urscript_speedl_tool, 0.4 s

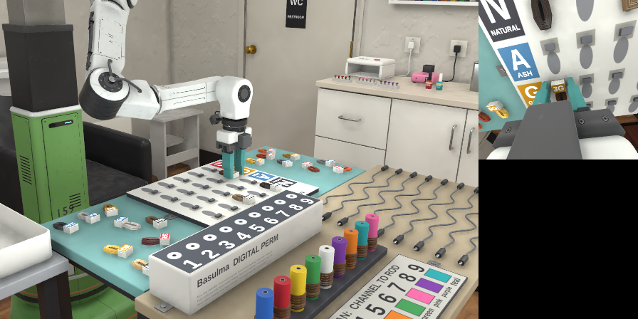R -7 466 1311, 0 100 0, -64 0 -77, 36. Base. Camera 494, 1 31 95, 100 -2 0

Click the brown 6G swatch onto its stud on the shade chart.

speedl(in_tool([0.004, -0.067, -0.092, 0.00, 0.00, 0.02]), a=5)
rq_move(119)
set_base([0.000, 0.000, 0.000])
